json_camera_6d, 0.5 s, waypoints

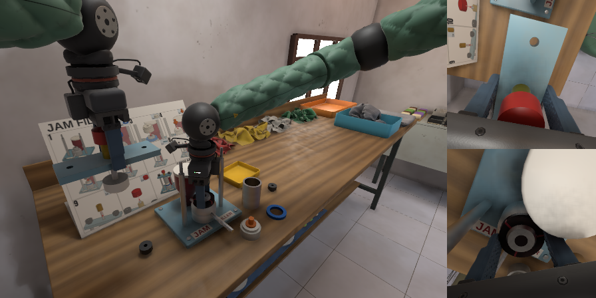R -54 127 596, -1 91 42, 11 -41 90, 55. L -199 12 398, -2 91 41, 66 32 -68, 58. Base. Camera 443, 2 -91 -42
{"right": {"position": [-0.054, 0.127, 0.596], "rotation": [-0.994, -0.058, 0.095, 0.110, -0.414, 0.903], "gripper": 0.055}, "left": {"position": [-0.199, 0.012, 0.398], "rotation": [0.748, -0.264, 0.608, 0.663, 0.321, -0.676], "gripper": 0.058}, "base": [0.000, 0.000, 0.000]}

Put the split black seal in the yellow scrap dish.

{"right": {"position": [-0.054, 0.111, 0.589], "rotation": [-0.994, -0.058, 0.095, 0.110, -0.415, 0.903], "gripper": 0.045}, "left": {"position": [-0.199, 0.011, 0.396], "rotation": [0.748, -0.264, 0.608, 0.663, 0.321, -0.676], "gripper": 0.048}, "base": [0.000, 0.000, 0.000]}
